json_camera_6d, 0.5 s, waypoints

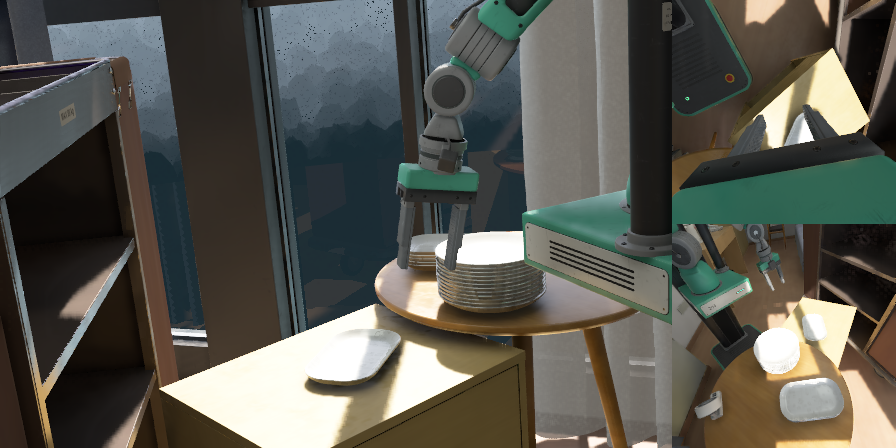R 138 55 1407, -10 96 27, -97 -4 -24, 64. Camera 1234, -10 -96 -26
{"arm": {"position": [0.138, 0.055, 1.407], "rotation": [0.220, 0.290, -0.931, -0.970, -0.036, -0.240], "gripper": 0.064}}

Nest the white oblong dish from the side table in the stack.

{"arm": {"position": [0.141, 0.145, 1.521], "rotation": [-0.211, 0.322, -0.923, -0.850, -0.527, 0.010], "gripper": 0.013}}
